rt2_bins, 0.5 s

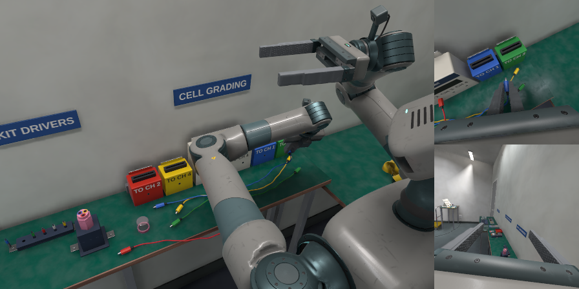R 383 78 580, 33 94 -7, 94 -33 0, 128. L 573 -209 127, 46 -16 -87, -33 -94 0, 14. Camera -83 455 820, 70 -38 -61, -46 -89 3

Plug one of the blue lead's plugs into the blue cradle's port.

0 128 128 128 128 128 128 0 143 148 91 128 127 174 255
